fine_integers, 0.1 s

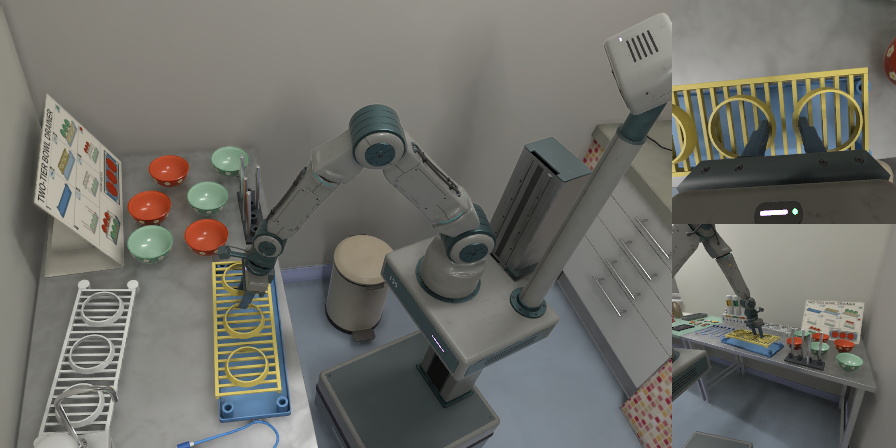R 528 -197 882, 26 -10 -96, -33 -95 1, 43. Base. Camera 839 585 2047, -40 -56 -72, -87 47 11
52779,-19677,88237,30156,-5039,4265,4292,0,0,0

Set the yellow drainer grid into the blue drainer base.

51606,-19410,87229,30192,-5060,4257,3297,6,0,-5
